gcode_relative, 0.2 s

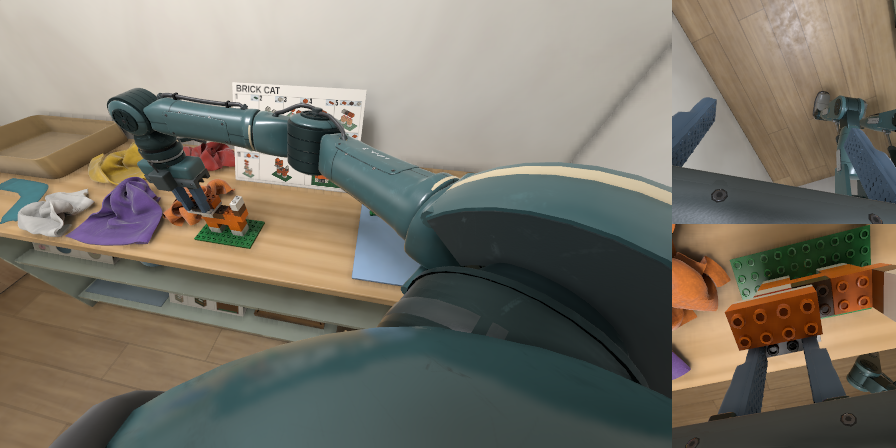R 599 -94 114, 0 0 -100, -81 -58 0, 31. L 336 469 225, 0 0 -100, 0 -100 0, 110. Base. Head -44 46. Camera 87 -56 464, 50 -48 -72, -69 -72 0

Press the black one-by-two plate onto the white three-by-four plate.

T1 G91 G1 X0.6 Y-0.4 Z-5.2 A0.0 B0.0 C0.0 S0.3
